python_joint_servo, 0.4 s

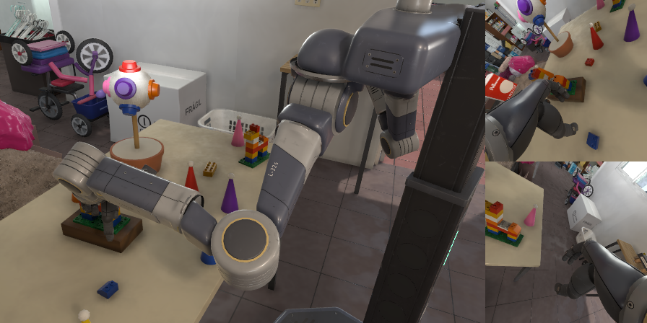R joints 86 29 -49 123 36 -101 -4, 374 -390 952, 0 0 -100, 98 -18 0, 50, tips 15 14 125, 24 79 125, 6 79 125, -10 40 66, -21 39 60. L joints 97 63 -80 84 92 -74 -55, 405 460 889, 0 -1 -100, -81 58 -1, 56, tips 15 -11 124, 24 -82 125, 7 -82 125, -10 -40 66, -21 -39 60. Torso joints 574. Base. Camera -206 799 1422, 53 -69 -49, -77 -63 5
right.servo_j([1.509, 0.503, -0.851, 2.143, 0.636, -1.758, -0.065])
right.gripper.move(0.050)
right.move_thumb(0.015, 0.014, 0.125)
right.move_index(0.024, 0.079, 0.125)
right.move_middle(0.006, 0.079, 0.125)
right.move_ring(-0.010, 0.040, 0.066)
right.move_little(-0.021, 0.039, 0.060)
left.servo_j([1.687, 1.099, -1.399, 1.466, 1.609, -1.283, -0.960])
left.gripper.move(0.056)
left.move_thumb(0.015, -0.011, 0.124)
left.move_index(0.024, -0.082, 0.125)
left.move_middle(0.007, -0.082, 0.125)
left.move_ring(-0.010, -0.040, 0.066)
left.move_little(-0.021, -0.039, 0.060)
torso.move(0.574)
base.move(0.000, 0.000, 0.000)

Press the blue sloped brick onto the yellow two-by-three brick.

right.servo_j([1.509, 0.505, -0.850, 2.144, 0.638, -1.760, -0.064])
right.move_ring(-0.010, 0.041, 0.065)
left.servo_j([1.609, 1.124, -1.392, 1.240, 1.724, -1.435, -1.374])
